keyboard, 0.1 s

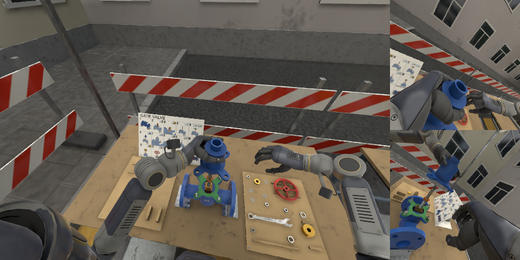R 270 518 320, -39 89 24, -75 -46 47, 40, tips 15 19 125, 21 74 126, 4 75 125, -12 75 122, -27 77 109. L 85 404 308, 95 30 -2, -2 -1 -100, 61, tips 14 -12 123, 20 -95 127, 3 -80 125, -12 -85 121, -27 -92 108. Base. Camera 1566, 0 70 71, 100 0 0

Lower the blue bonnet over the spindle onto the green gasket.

R> x1 L> f3 x14 ring 0 -2 0
